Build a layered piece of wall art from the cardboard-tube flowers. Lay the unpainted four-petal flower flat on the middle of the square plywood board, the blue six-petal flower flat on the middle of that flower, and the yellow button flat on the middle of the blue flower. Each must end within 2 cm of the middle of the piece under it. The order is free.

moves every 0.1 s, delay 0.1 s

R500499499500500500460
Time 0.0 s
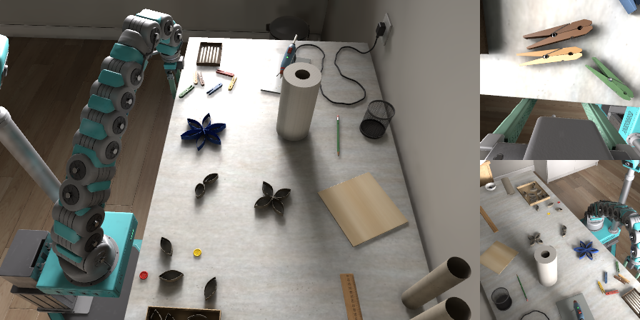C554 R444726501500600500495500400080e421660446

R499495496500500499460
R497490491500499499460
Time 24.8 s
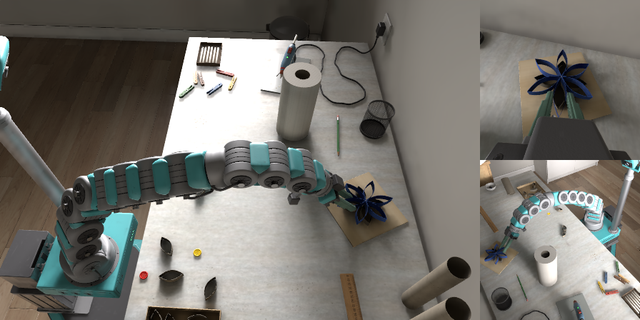C554 R581707369569572506509500400024e471662362

hold
hold
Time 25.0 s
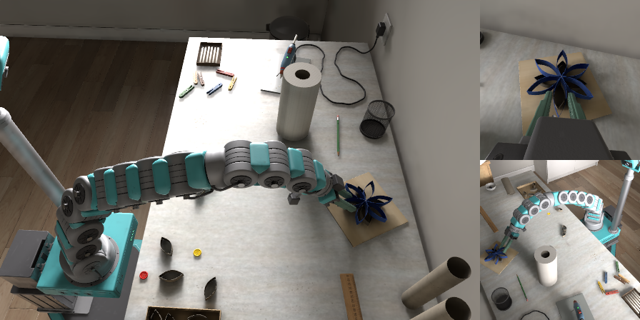C554 R581707369569572506509500400033e471662362

R497496499
R494490499
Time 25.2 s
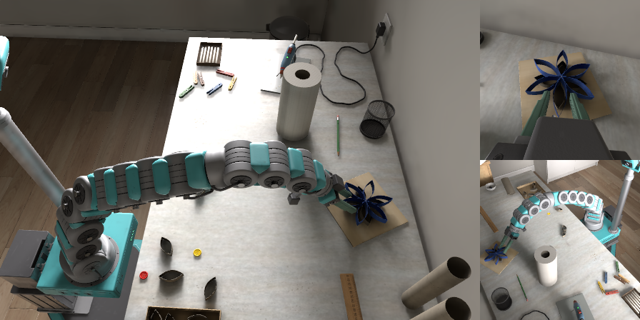C554 R581707369569572506509500400037e471662362

R487484497
R475479494
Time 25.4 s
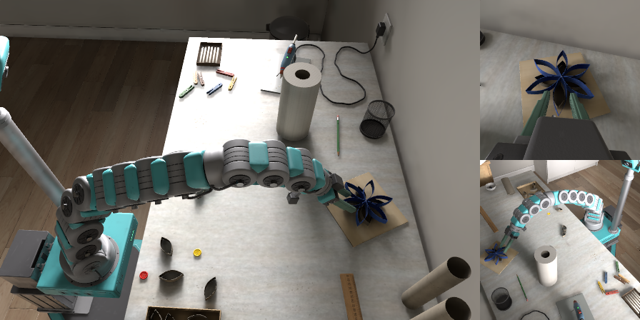C554 R580706368569572506509500400037e470661362

R465479491
R459484489501500499500
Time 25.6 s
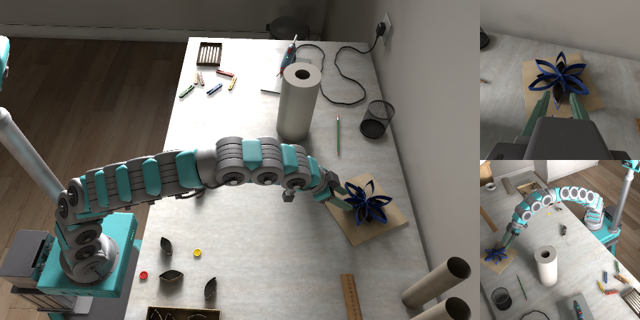C554 R573700367569572506509500400037e461653355

R456493487501501499500
R452497484
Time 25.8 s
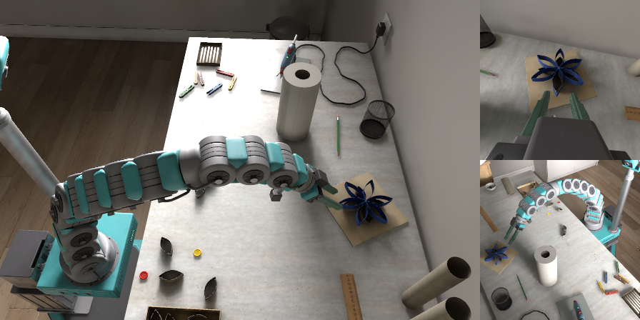C554 R564697364571571506508500400037e451648348

R450499484500500500500
R449500483500501499500e453489472
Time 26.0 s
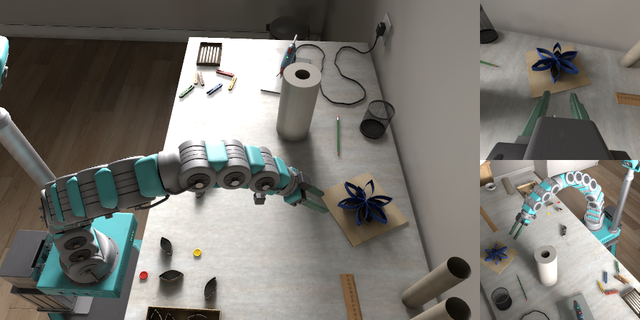C554 R556697362571570505507500400037e446646345

R449501483501501499500e453492474
R449501483501501500500
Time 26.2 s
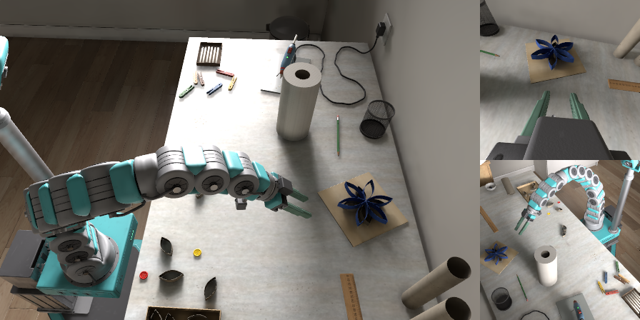C554 R545697358573569504507499400037e435643339

R449501482501501500500
R449501483501500499500
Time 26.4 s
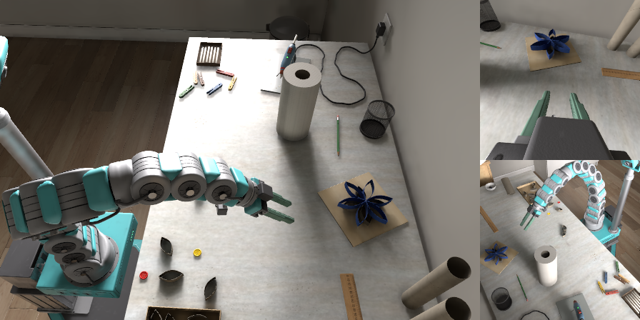C554 R531697354574568504505500400037e419641333

R448502483500500499500
R448500484500501500500
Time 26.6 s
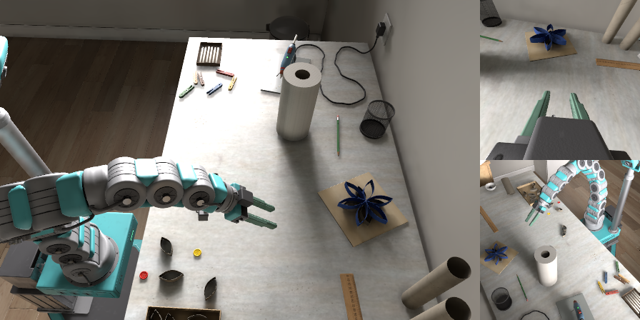C554 R520697350575566504505500400037e407641330

R450500484501501500500
R450502483501501499500e449510483
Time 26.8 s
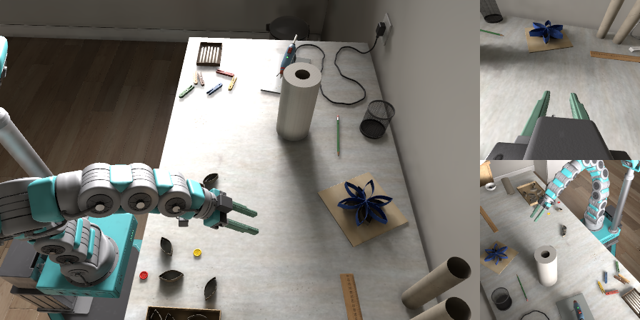C554 R512697348576565503504500400037e401641329

R450502482
R451506484500501500500
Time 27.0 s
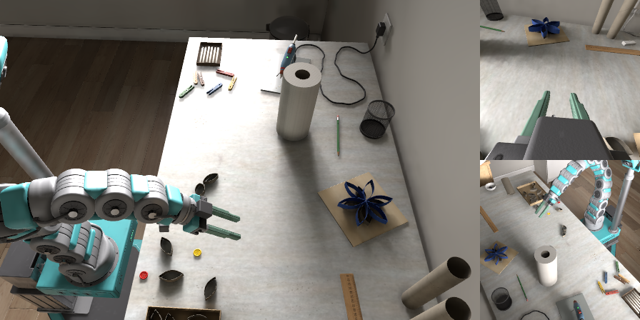C554 R501697344577564503503500400037e389643326

R454510485
R463515488500500500500
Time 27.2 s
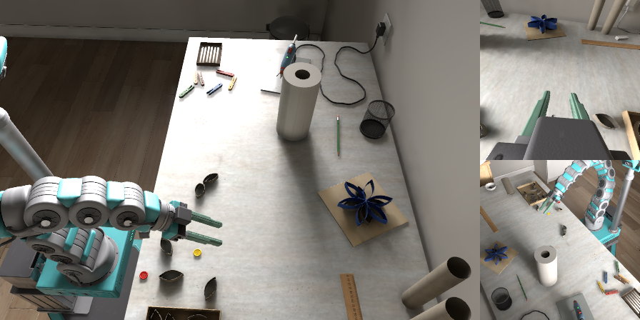C554 R487699340577563502502500400037e372648323

R472519490e471525494
R482519493501500501500e481522495
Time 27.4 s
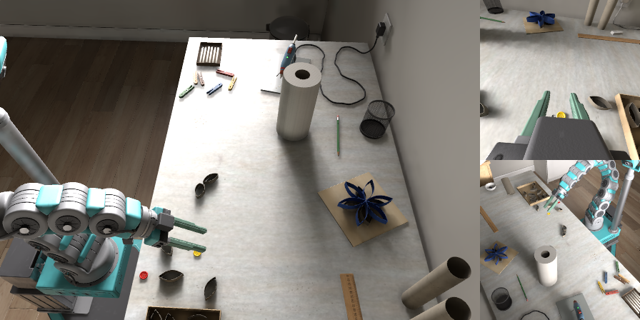C554 R480703337578563501502499400037e365654323

R490514496e490515497
R495509499
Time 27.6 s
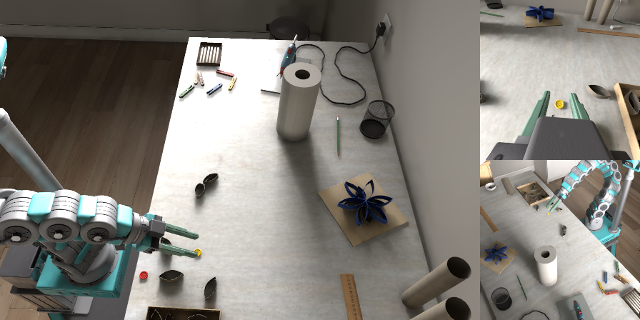C554 R477706336578562501502500400037e363656323

hold
hold
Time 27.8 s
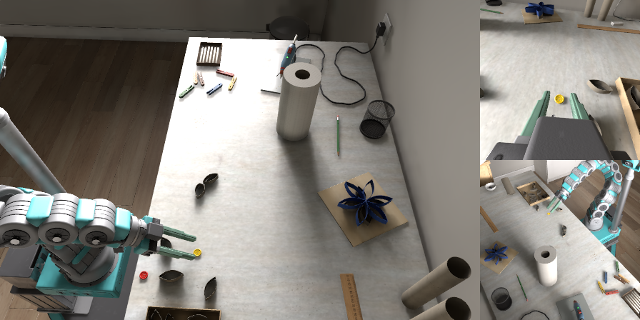C554 R475708336578563502502500400037e361658323

R501500499
hold
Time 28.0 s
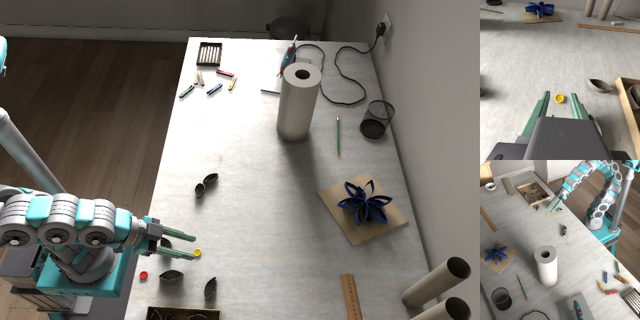C554 R475708336578563502502500400037e362658322

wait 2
R501501500
hold
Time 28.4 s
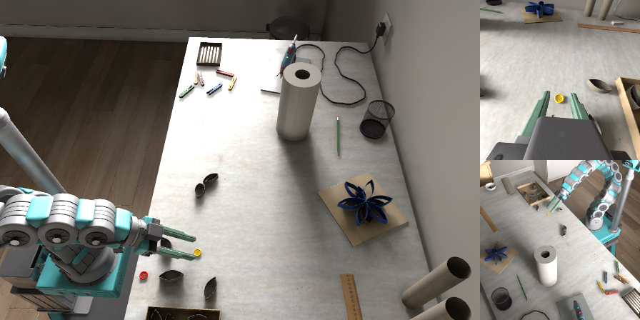C554 R475708336578563502502500400037e362658322

R501501499
hold
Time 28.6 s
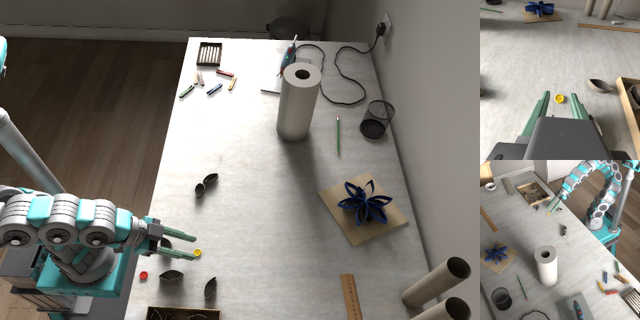C554 R476708336578563502502500400037e362658322

R501500500
R502501500
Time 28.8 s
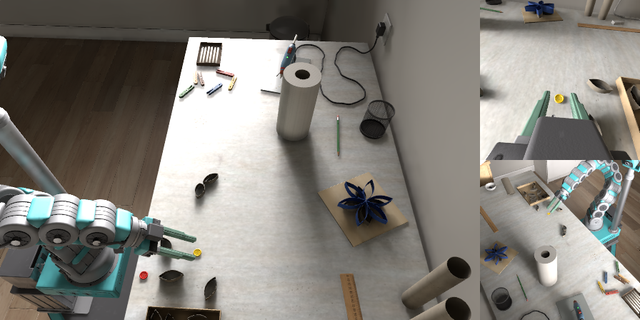C554 R476708336578563502502500400037e362658322

R504504500
R505507500
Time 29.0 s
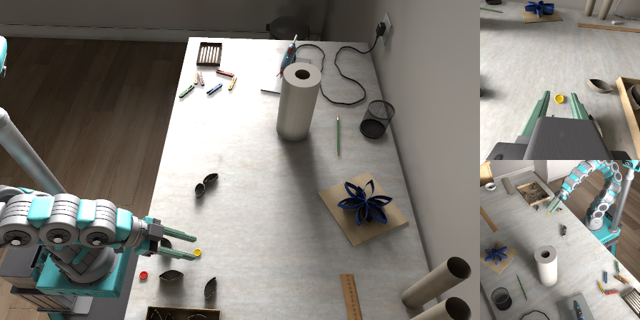C554 R476708336577563502502500400037e362657322

R505509500
R505510499
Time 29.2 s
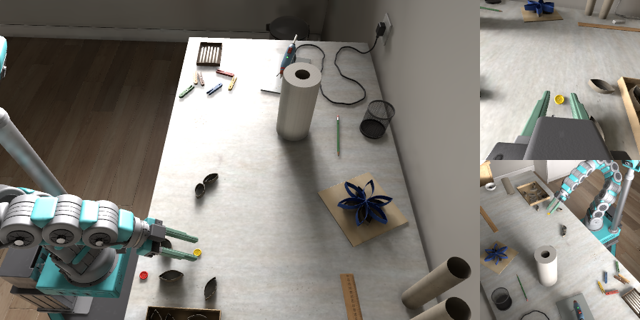C554 R477710336578563502502500400037e363657323

R503508499
R502505500500500500500
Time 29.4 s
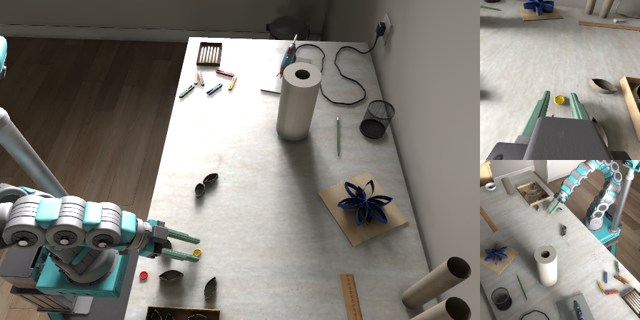C554 R478712336578563502502500400037e365657323

hold
hold
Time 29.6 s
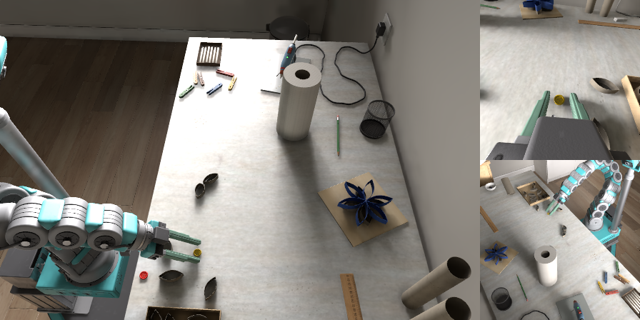C554 R478713336578563502502500400037e365657324

R500500500500500500497
hold
hold
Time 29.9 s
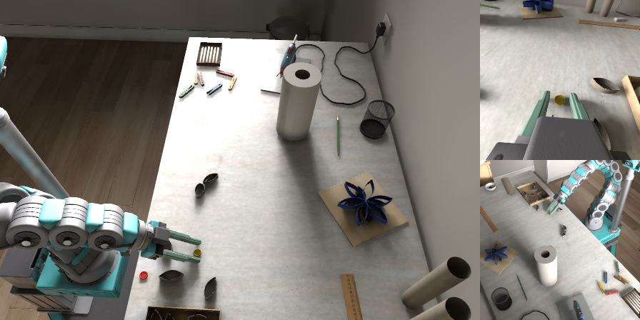C554 R478713336578563501502500400037e365657324

R501500500500500500497
hold
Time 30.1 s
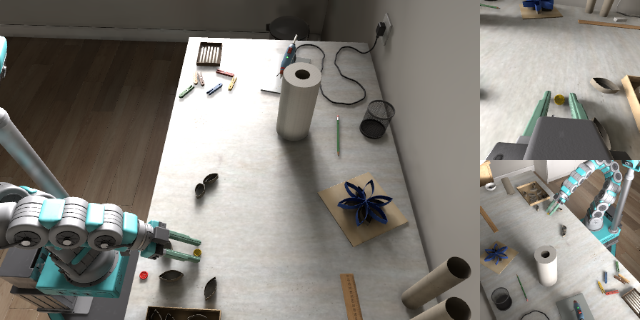C554 R478713336578563501502500400034e365657324

R501501500500500500497
hold
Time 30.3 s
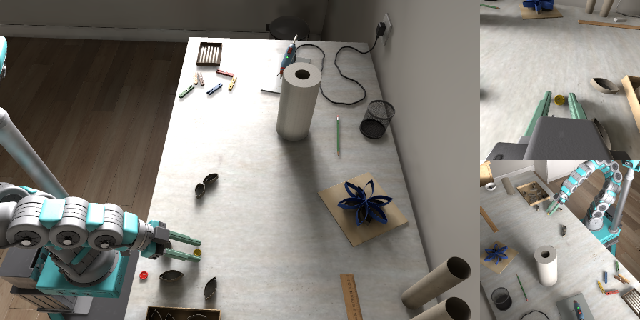C554 R478713336578563501502500400028e365656324

R500500499500500500497
hold
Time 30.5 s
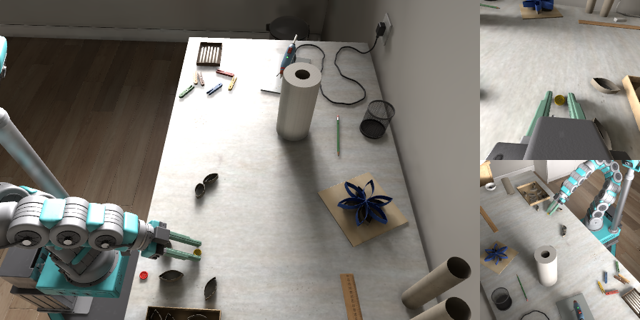C554 R478713336578563501502500400028e365656324

R500500500500500500497
hold
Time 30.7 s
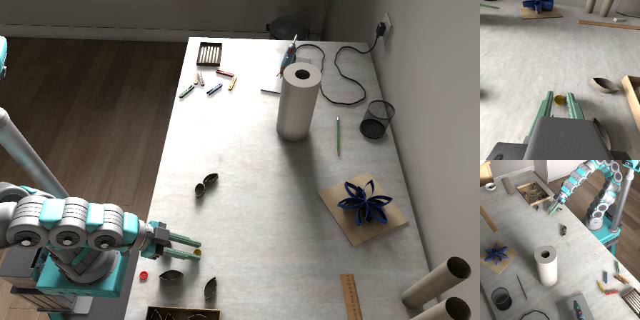C554 R478713336578563501502500400022e365657324

R501500500501500500497
hold
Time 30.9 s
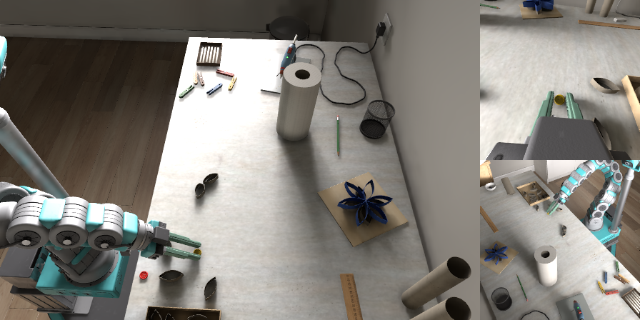C554 R478713336578563501502500400022e365657325

hold
hold
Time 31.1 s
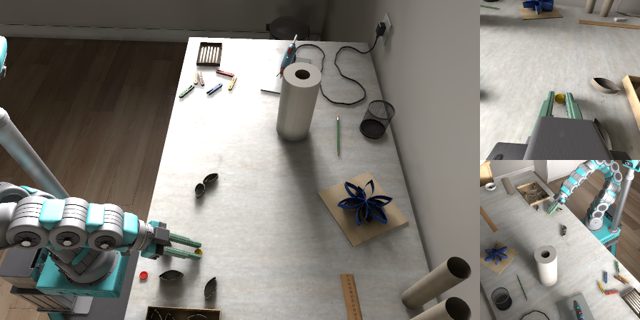C554 R478713336578563502502501400021e365657324

R499495499
R497487499
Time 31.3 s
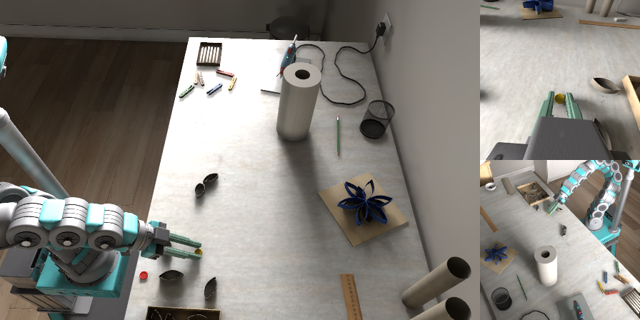C554 R478713336578563502502501400021e365657324

R499476500e497491498
R502467501e500479504
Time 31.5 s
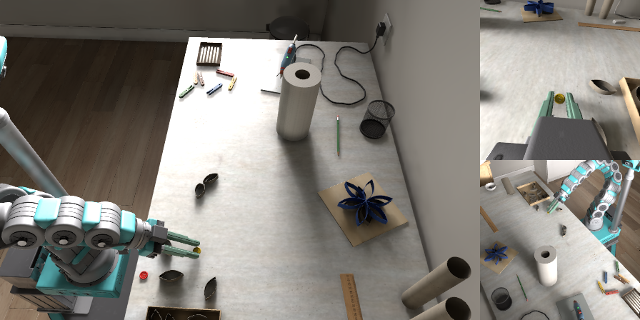C554 R478709336578563502502501400021e364657323

R513467505e512472508
R530476510
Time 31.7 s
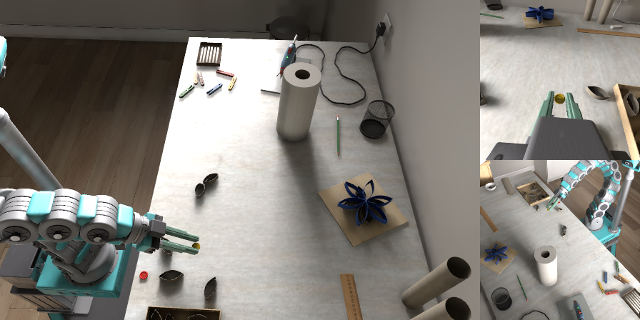C554 R480700337578563502502501400021e366650324

R543486512499500500500
R550494514
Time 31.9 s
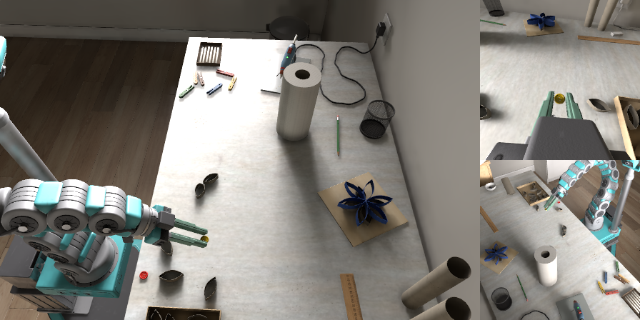C554 R486697339577563502502501400021e370647325

R552497515
R553500515
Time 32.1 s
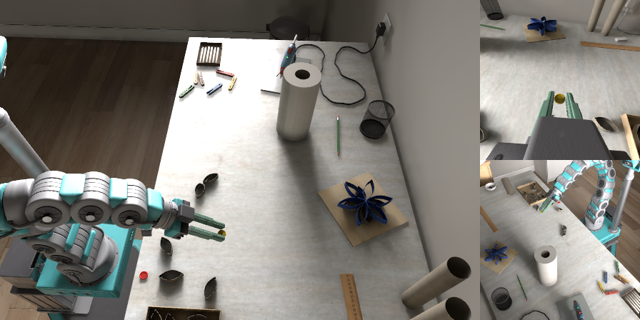C554 R497696342577564502502500400021e381642327

R553500514
R552501514
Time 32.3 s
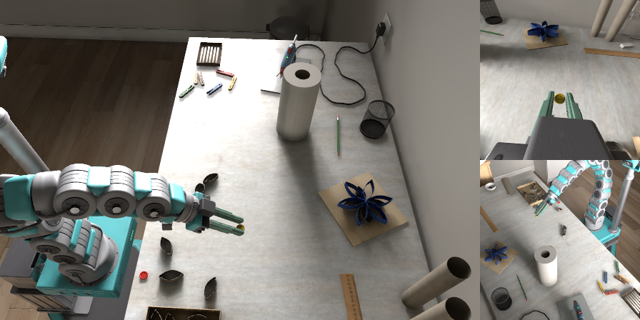C554 R511696347577564502502500400021e399639332

R552499513
R552500514
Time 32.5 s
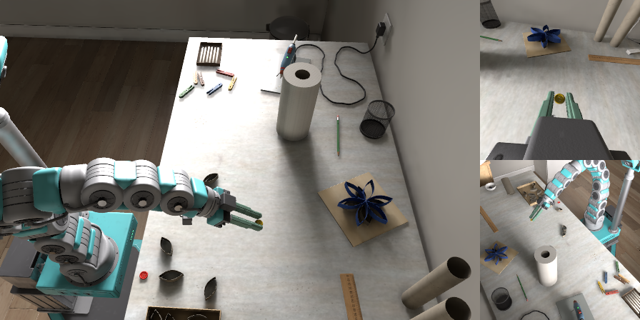C554 R523696350577564502502500400021e410639336

R553500514
R552500513
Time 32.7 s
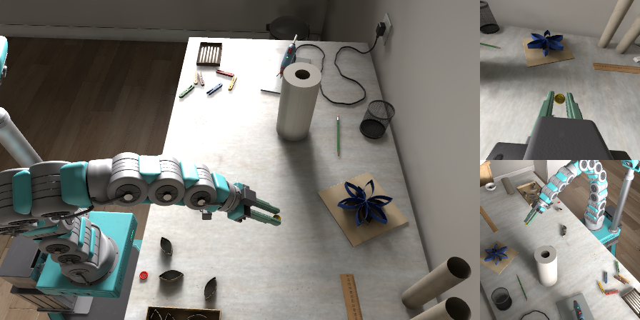C554 R531695353577564502502500400021e416639337

R552499513
R552499513
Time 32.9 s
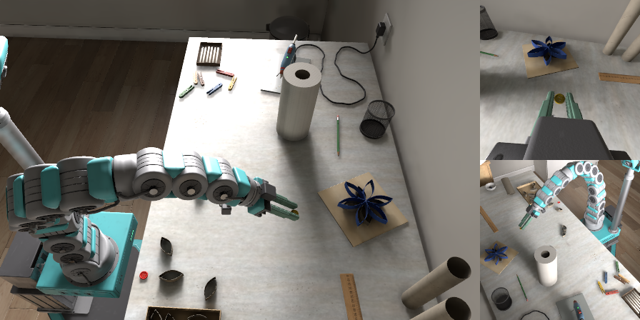C554 R543695356577564502503500400021e427640341

R551499513
R552499513
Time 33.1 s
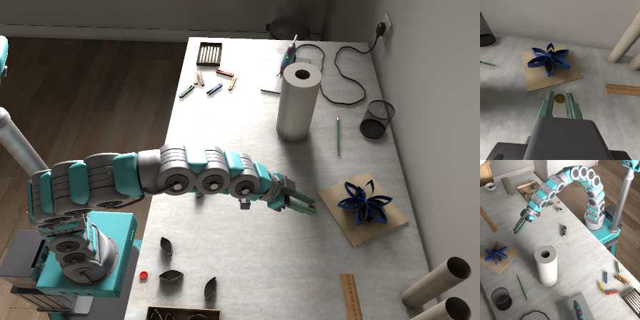C554 R554695359577564502503500400021e438642345

R550500511
R546500510
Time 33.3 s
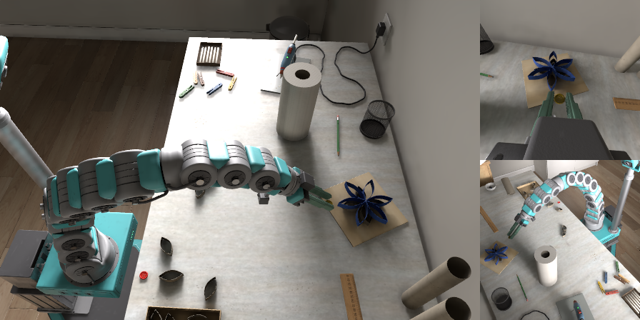C554 R568695364577564502503500400021e454648352

R543499508
R539502507
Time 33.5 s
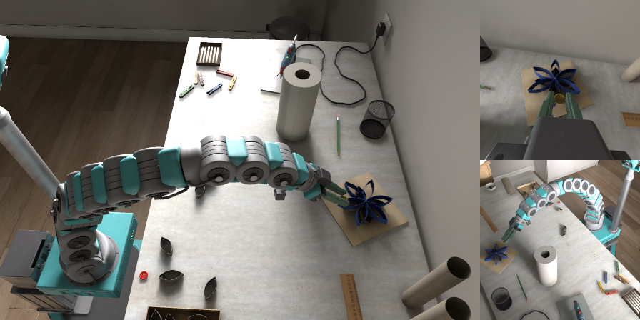C554 R578695366577564502503500400021e463653357

R536504506e536532527
R527505504e529528522
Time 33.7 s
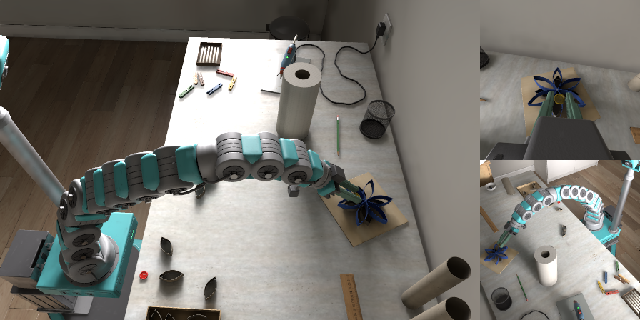C554 R584695368577564503503500400021e467655360

R518507502e519518513
R508506497e510510505
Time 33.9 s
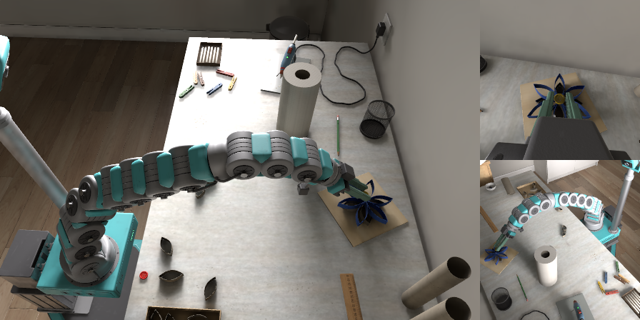C554 R589697370577564502503500400021e473661366

R502501498e502505502
Re501501500
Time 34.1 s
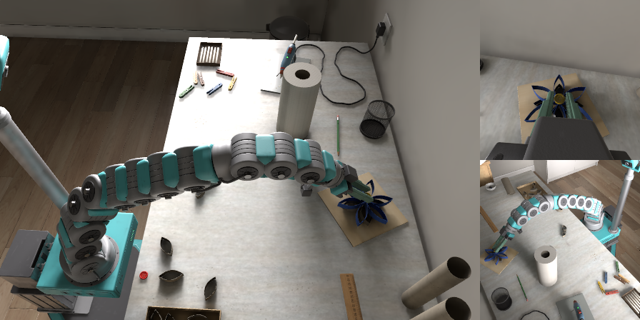C554 R590698370577563502503500400021e476664367

hold
hold
